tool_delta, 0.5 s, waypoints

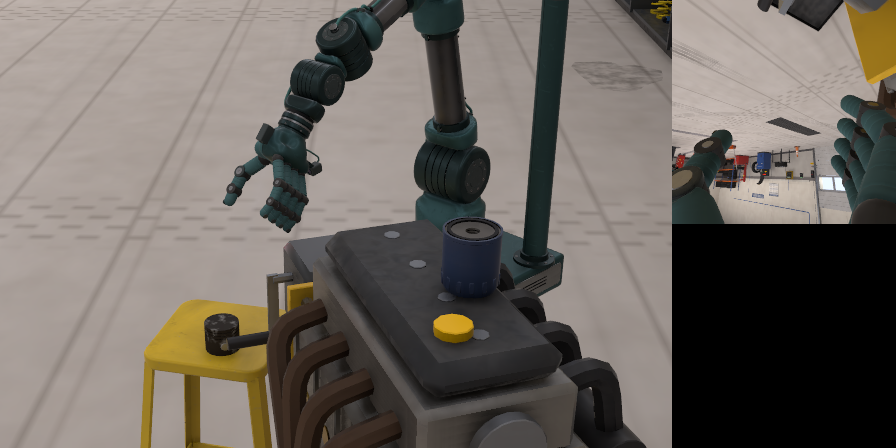R -145 718 1654, -44 76 -47, 74 1 -68, 101, tips 0 -60 144, 35 58 147, 12 59 147, -12 59 147, -35 58 147. Camera 1803, 0 41 91, 100 0 0

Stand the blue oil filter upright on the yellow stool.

R431674422478498475501t500499500i500501500m500500500r500500500l500500500
